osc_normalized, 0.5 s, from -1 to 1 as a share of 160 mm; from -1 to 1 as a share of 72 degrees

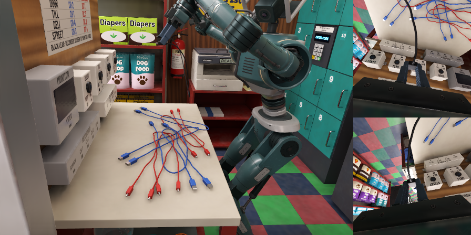R 496 -211 358, 56 0 -83, 0 100 0, 20. L 492 133 362, 57 -1 -82, 1 100 -1, 20. Base. Camera 506 1104 456, -7 -92 -38, -100 6 4

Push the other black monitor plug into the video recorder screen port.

[0.000, 0.000, 0.000, 0.000, 0.000, 0.000, 0.99, 0.000, 0.000, 0.000, 0.000, 0.000, 0.000, 1.00, 0.000, 0.431, 0.000]
